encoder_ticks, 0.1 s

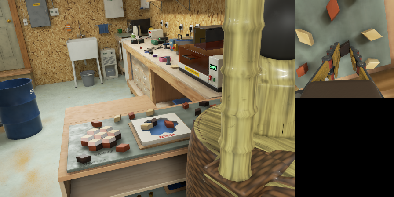R joints 46 42 30 73 0 35 -101, 485 -471 47, 0 0 -100, 82 -57 0, 25. Torso joints 389. Base. Camera -221 449 499, 80 -49 -35, -55 -83 -7
2571,2522,2385,2879,2046,2451,901,25,389,0,0,2048

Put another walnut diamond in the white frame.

2571,2512,2383,2884,2046,2457,901,17,389,0,0,2048
